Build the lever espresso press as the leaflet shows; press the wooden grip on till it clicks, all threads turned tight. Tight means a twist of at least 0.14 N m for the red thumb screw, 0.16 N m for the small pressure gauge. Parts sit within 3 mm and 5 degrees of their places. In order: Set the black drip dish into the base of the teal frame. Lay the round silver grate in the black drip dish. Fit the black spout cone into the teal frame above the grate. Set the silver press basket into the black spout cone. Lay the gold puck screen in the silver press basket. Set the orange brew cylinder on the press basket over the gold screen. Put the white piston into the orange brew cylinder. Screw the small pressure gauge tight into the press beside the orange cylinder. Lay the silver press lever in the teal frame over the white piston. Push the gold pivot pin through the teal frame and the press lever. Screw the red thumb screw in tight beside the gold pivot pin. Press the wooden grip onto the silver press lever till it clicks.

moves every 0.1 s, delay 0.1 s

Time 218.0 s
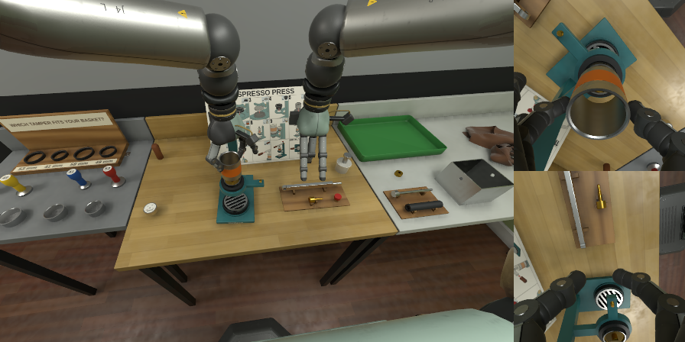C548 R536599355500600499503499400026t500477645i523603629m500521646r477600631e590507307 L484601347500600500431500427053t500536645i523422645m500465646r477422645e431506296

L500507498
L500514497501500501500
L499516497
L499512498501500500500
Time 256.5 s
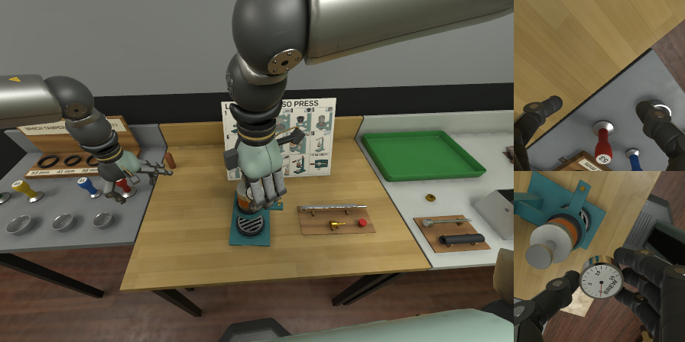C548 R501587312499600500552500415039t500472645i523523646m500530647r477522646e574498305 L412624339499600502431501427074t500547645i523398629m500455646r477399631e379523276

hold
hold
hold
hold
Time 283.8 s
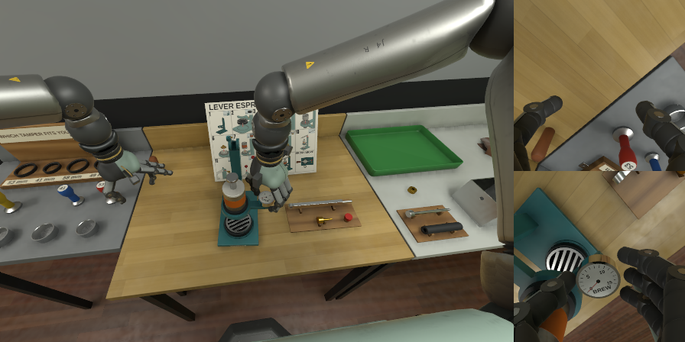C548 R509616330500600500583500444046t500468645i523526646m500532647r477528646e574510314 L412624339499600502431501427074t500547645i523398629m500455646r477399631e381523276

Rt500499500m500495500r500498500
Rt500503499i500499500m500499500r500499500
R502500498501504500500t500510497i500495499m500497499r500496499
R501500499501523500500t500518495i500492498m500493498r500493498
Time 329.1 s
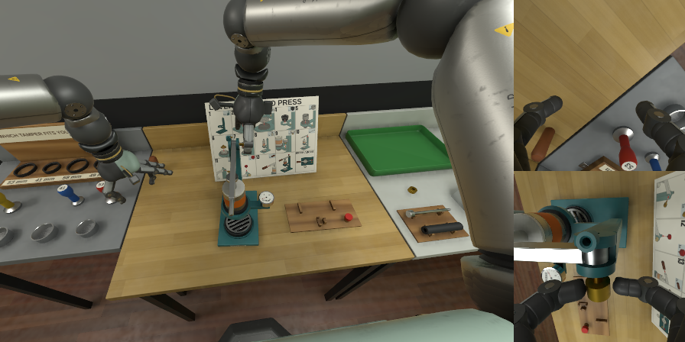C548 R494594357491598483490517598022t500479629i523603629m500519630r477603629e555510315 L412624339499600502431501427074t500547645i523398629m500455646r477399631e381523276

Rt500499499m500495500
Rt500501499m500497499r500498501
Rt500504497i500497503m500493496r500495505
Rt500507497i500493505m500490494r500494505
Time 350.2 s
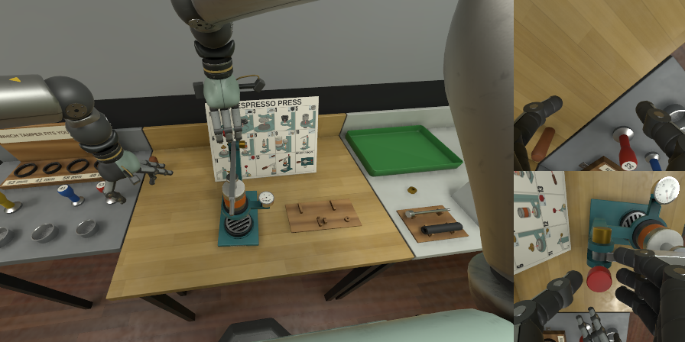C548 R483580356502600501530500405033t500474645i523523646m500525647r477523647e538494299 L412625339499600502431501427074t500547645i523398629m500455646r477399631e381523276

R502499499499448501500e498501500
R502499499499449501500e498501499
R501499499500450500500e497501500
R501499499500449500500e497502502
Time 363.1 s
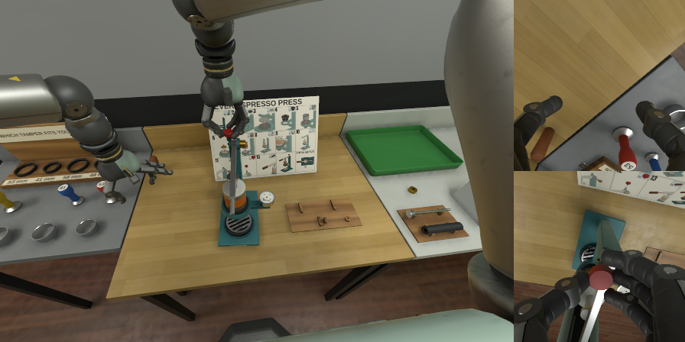C548 R483580356501600500595499530019t500482644i523511644m500520646r477510644e540495301 L413624339499600502431501427074t500547645i523398629m500455646r477399631e381523276

R503498499501552500500r500499500
R503498499500551500500i500499500m500488497
R503499499500552500500r500499500e498506505
R503499498501552500500e497502502
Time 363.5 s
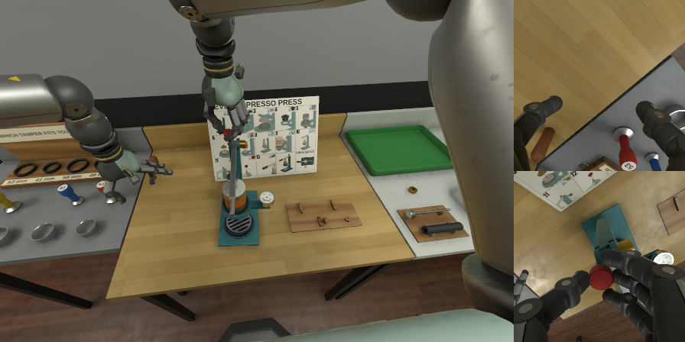C548 R483580356500600501590500456019t500482644i523510644m500520647r477509644e541500305 L413624339499600502431501427074t500547645i523398629m500455646r477399631e381523276

R503498498501552500500m500487496e497502501
R503499498500551500500t500513495r500499500e497502500
R502499498500552500500e496501500
R502499498500552500500e497502501
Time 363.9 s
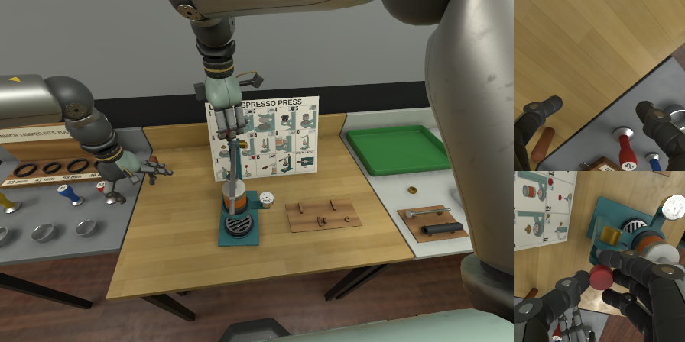C548 R483580356500600501535501406019t500483644i523509644m500520647r477508644e541500306 L413624339499600502431501427074t500547645i523398629m500455646r477399631e381523276

R502499498500551500500i500499500e497502500
R502499498501550500500e497502500
R501499498501551500500e497502500
R501498498500551500500e497503501
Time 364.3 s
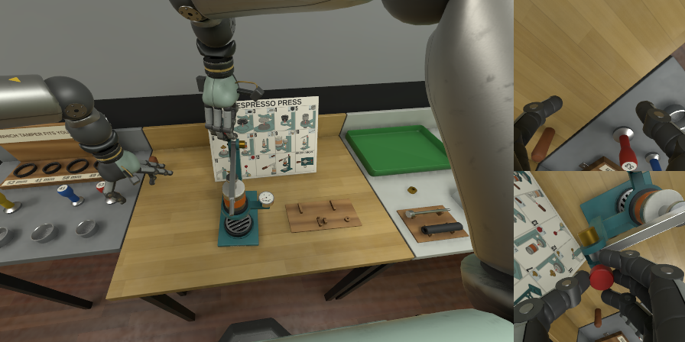C548 R483580356501600501460501408019t500483644i523509644m500520647r477508644e541500305 L412625339499600502431501427074t500547645i523398629m500455646r477399631e381523276

R501498498500551500500e497502501
R500499498501551500500e497501500
R500499498501552500500e497501500
R500498499500551500500e497503501
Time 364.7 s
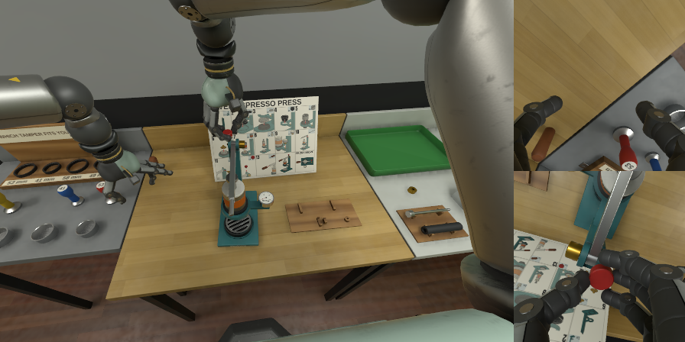C548 R483580356500600501408501461019t500483644i523508644m500520647r477508644e541500306 L412624339499600502431501427074t500547645i523398629m500455646r477399631e381523276

R500499499500539500500t500506498m500493498e497502500
R500499499501518500500t500501500m500499500
R500499499501493501500t500499500i500501500m500501500r500501500
R501499500500469501500
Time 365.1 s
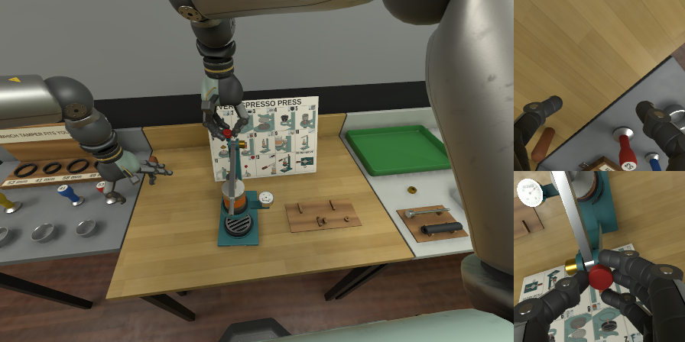C548 R483580356500600501401500514020t500481645i523508644m500520647r477508644e541500306 L412625339499600502432501427074t500547645i523398629m500455646r477399631e381524276

R501499500500454500500t500500499i500502500m500502500r500502500
R501499499500448500500t500500499i500502500m500502500r500502500
R501499498500448500500t500496500i500506501m500505500r500506501
R502499498500448500500t500494500i500511502r500512502e494490489
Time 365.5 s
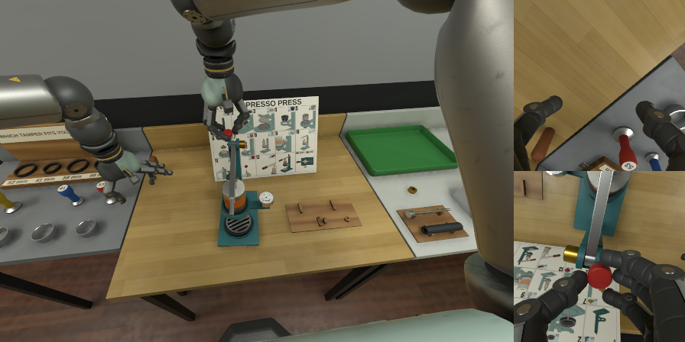C548 R483580356500600501409500458024t500479644i523510644m500522647r477509644e540497303 L412625339499600502431501427074t500547645i523398629m500455646r477399631e381523276

R502499499500449500500t500493500i500511502m500502500r500512502
R502499498500449500500t500496501i500509502r500509502e496498497
R502500499500449501500t500499500r500505501e499503502
R502500499500450501500m500499500e499503502
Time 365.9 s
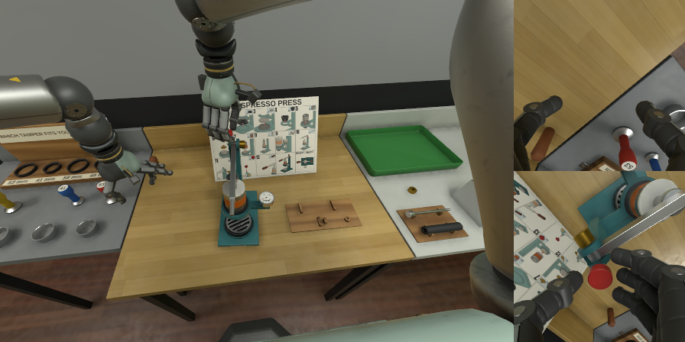C548 R483580356501600501465501406034t500474645i523521646m500525647r477521646e539493299 L412625339499600502431501427074t500547645i523398629m500455646r477399631e381524276

R502499499500449500500t500501500i500502500r500502500e497502500
R501499498500449500500e496501500
R501499498500449500500i500501500e497502502
R501499499500450500500
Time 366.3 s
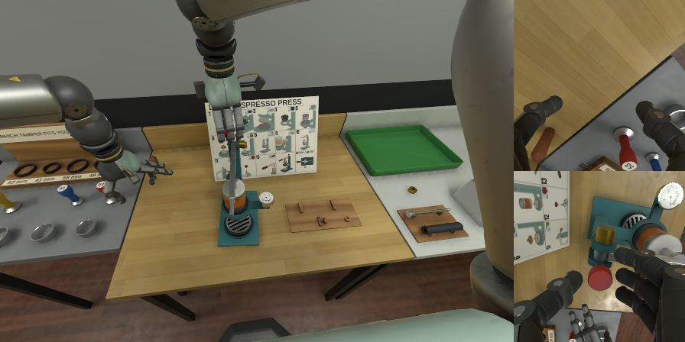C548 R483580356500600501539500408032t500474645i523524646m500524647r477524646e539493299 L412624339499600502431501427074t500547645i523398629m500455646r477399631e381523276

R501500499500449501500e498502501
R502500499500448501500e499503502
R502499499500448500500e499503502
R501499499500449500500e497502501
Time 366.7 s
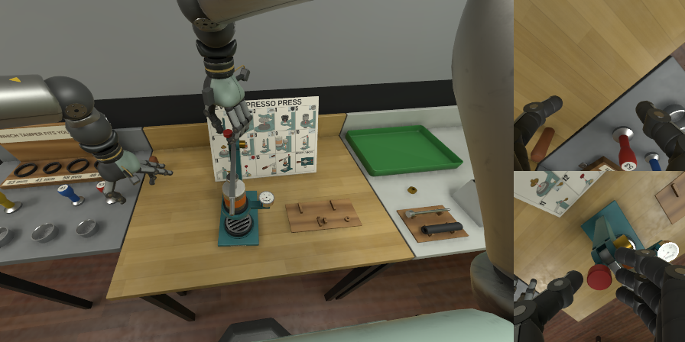C548 R483580356500600500592500460032t500474645i523524646m500524647r477524646e539493299 L412625339499600502431501427074t500547645i523398629m500455646r477399631e381523276

R501499498500450500500e498502501
R501499498500450500500e498503501
R501499499500449501500e498502501
R502499499500449501500e497501499
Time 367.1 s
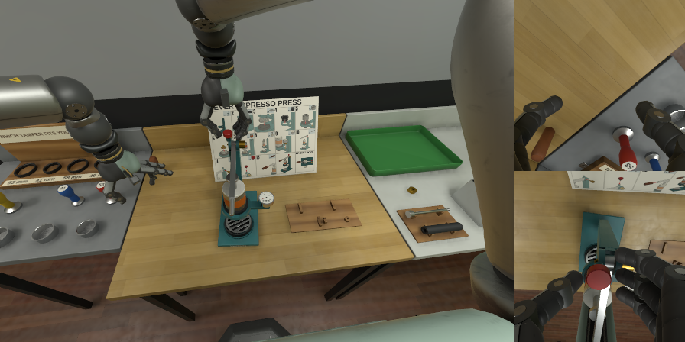C548 R483580356500600501594499534032t500474645i523524646m500524647r477524646e539493299 L412625339499600502431501427074t500547645i523398629m500455646r477399631e381524276

R502499499500460500500t500503500i500497500m500495499r500497500
R502499499500481500500t500505500i500496500m500494499r500495500
Ri500496500m500494500
Rt500505500i500496500m500495500r500495500
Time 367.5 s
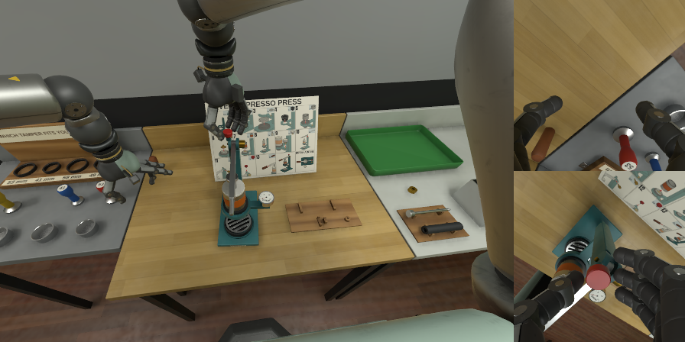C548 R483580356500600501563499578027t500476645i523522646m500521646r477522646e538492298 L412624339499600502431501427074t500547645i523398629m500455646r477399631e381523276

Rt500505500i500496500m500496500r500495500
Rt500499500i500496500m500500499
Rt500503499i500499500m500498499r500499500
R502500499501511500500t500509497i500498499m500495499r500498499
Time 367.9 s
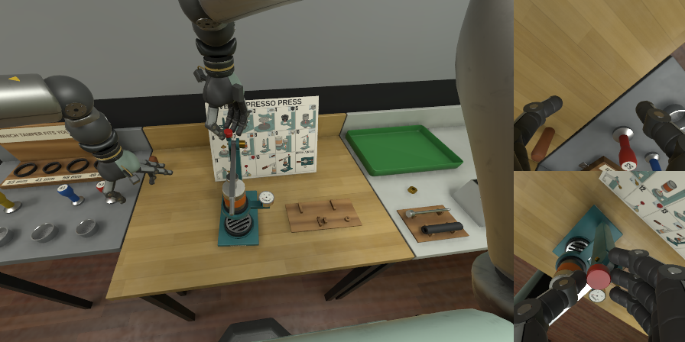C548 R483580356500600500563500578022t500479645i523517646m500518647r477516646e539492298 L412624339499600502431501427074t500547645i523398629m500455646r477399631e381523276

R501500499501531500500t500516494i500495498m500491498r500495498
R501499499500546500500t500516494r500494498
R502499499500551500500t500515494i500495498m500489496r500495498
R502499500500551500500m500487496
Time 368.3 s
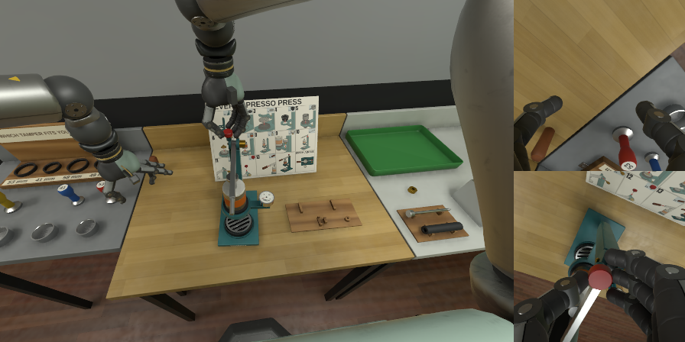C548 R482580356500600501588500547020t500481644i523513645m500519647r477512645e540494300 L412624339499600502431501427074t500547645i523398629m500455646r477399631e381523276

R503499500500551500500i500497500
R503499499500550500500r500499500
R503499499500550500500i500499500
R503499499500551500500e498508507
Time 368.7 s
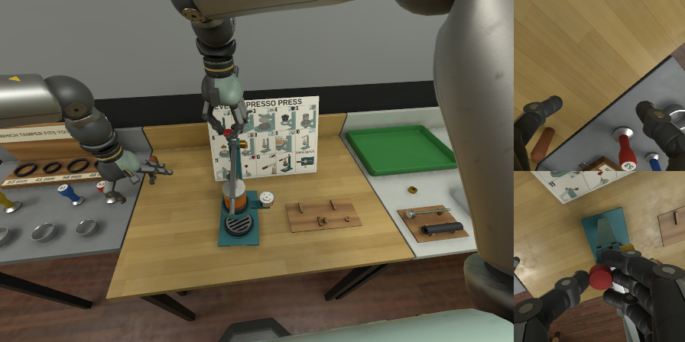C548 R483580356500600501596500473019t500482644i523510644m500519647r477510644e541498305 L413624339499600502431501427074t500547645i523398629m500455646r477399631e381523276

R502499499500551500500e497503502
R502499498501551500500e497502501
R502499498501550500500e497503501
R502499498500550500500e497502501
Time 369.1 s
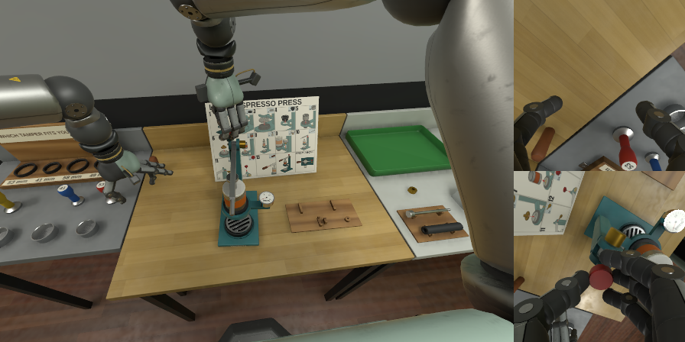C548 R483580356500600501551501414019t500482644i523510644m500519647r477509644e542500306 L413624339499600502431501427074t500547645i523398629m500455646r477399631e381523276

R502499498500552500500e496501500
R502499498500552500500e497501500
R501499498500551500500e497503500
R501499498500551500500t500514495m500485495r500499500e497502500
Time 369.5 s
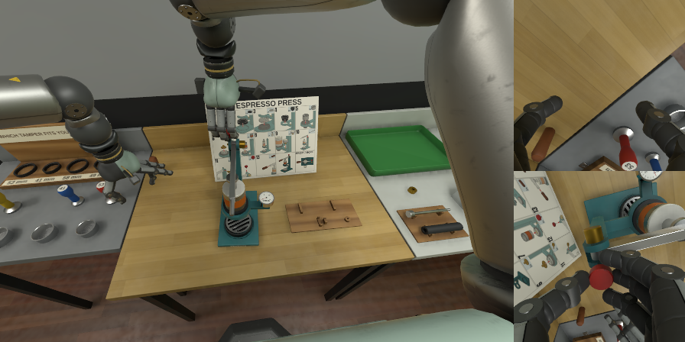C548 R483580356500600501478501402019t500482644i523510644m500519647r477509644e541500306 L412625339499600502431501427074t500547645i523398629m500455646r477399631e381523276

R501499498501551500500e498501500
R501499498501550500500e498501500
R501499498500551500500e497503501
R501499499500551500500t500512495m500486495e496503501
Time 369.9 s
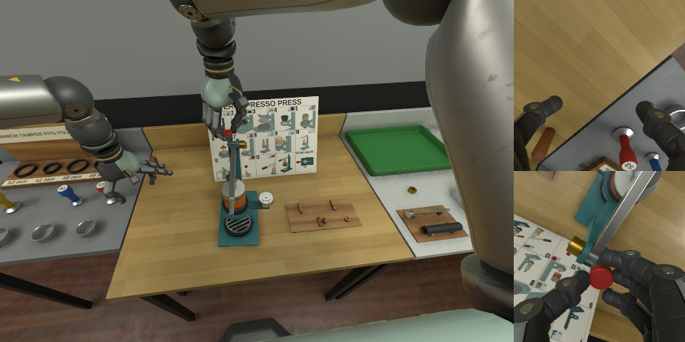C548 R483580356500600501417501444019t500482644i523510644m500519647r477509644e541500306 L412624339499600502431501427074t500547645i523398629m500455646r477399631e381523276

R500499499500551500500t500511496m500486496r500501501e497501500
R500499499501540500500t500506498m500493498r500501500
R501499499501519500500t500501500m500500501r500499500
R501500500500493500500t500500499i500501500m500501500r500500499e496499497
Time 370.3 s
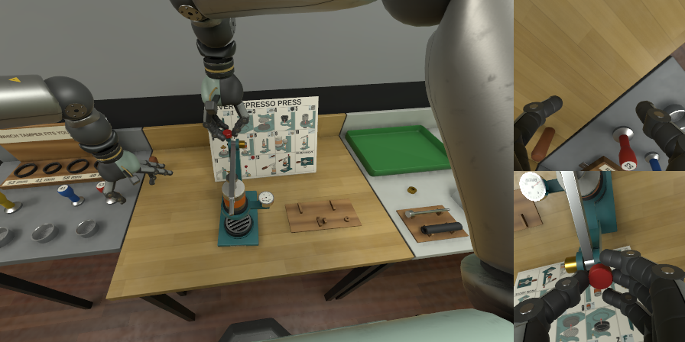C548 R483580356500600501401500510020t500482645i523510644m500519647r477509644e541501306 L412625339499600502432501427074t500547645i523398629m500455646r477399631e381524276

R501500500500468500500m500501500r500501500
R501499499500453500500t500500499i500502500m500501499r500502500
R501499498500450500500t500499500i500502500m500502500r500502500
R501499498500449500500t500496500i500506501m500505500r500506501
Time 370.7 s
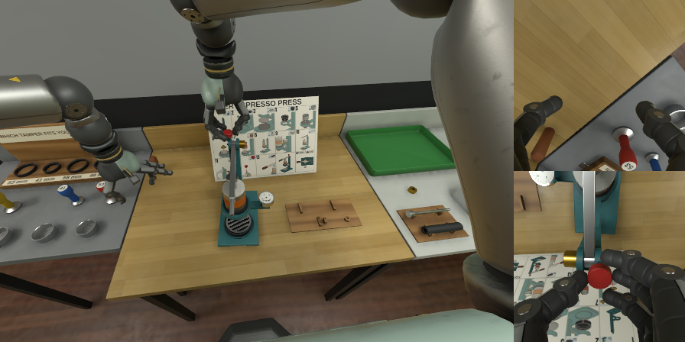C548 R483580356500600501403500475023t500480645i523511644m500521647r477509644e541498304 L412624339499600502431501427074t500547645i523398629m500455646r477399631e381523276

R502499498500449500500t500493500i500510502m500504500r500511502e495490489
R502499499500449501500t500493500i500510502m500502499r500511502
R502499499500449500500t500497500r500509501e497498497
R502499499500450500500i500505501r500505501
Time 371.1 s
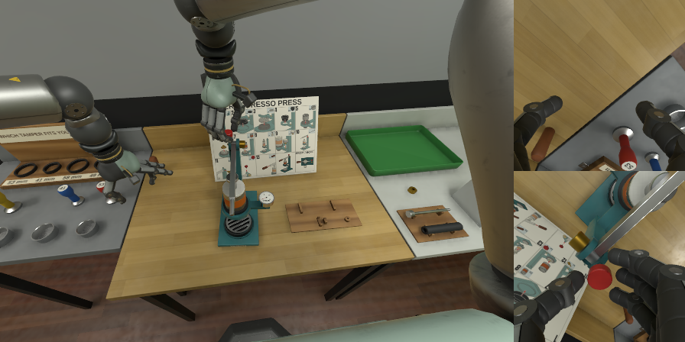C548 R483580356500600501448501415032t500475645i523519645m500525647r477518646e540493299 L412624339499600502431501427074t500547645i523398629m500455646r477399631e381523276

R501500499500450500500t500501500e498503501
R501500499500449500500e499504503
R501500498500449500500r500501500e498503502
R502499498500449500500e498502501
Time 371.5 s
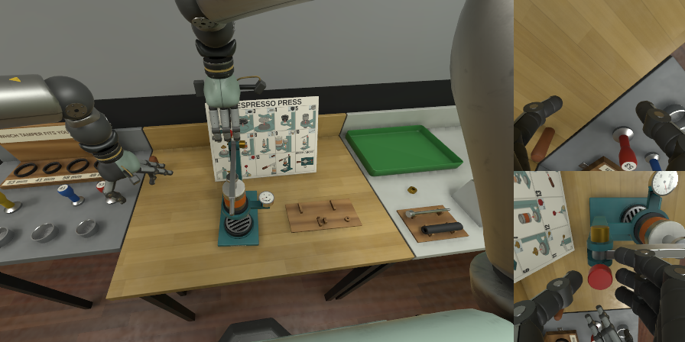C548 R483580356500600501521501402033t500474645i523523646m500524646r477523646e539493299 L412625339499600502431501427074t500547645i523398629m500455646r477399631e381523276

R502499498500449500500e498502501
R501499499500449500500
R501499499500450500500e497501500
R501499499500449500500e499504503
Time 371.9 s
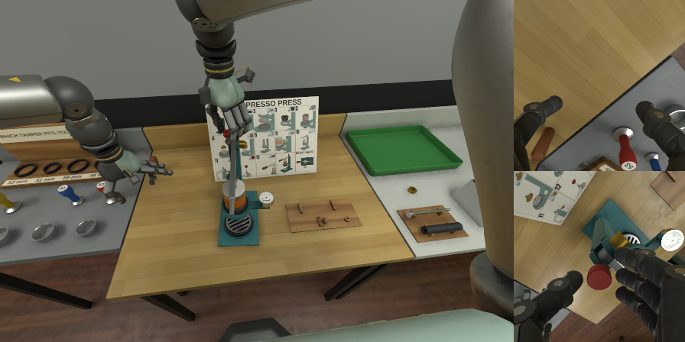C548 R483580356500600501582500443032t500474645i523524646m500524646r477524646e539493298 L412624339499600502431501427074t500547645i523398629m500455646r477399631e381523276

R502499499500450501500e499503503
R502500499500449500500e498503501
R502499499500449500500e497502501
R501499498500449500500e497502501
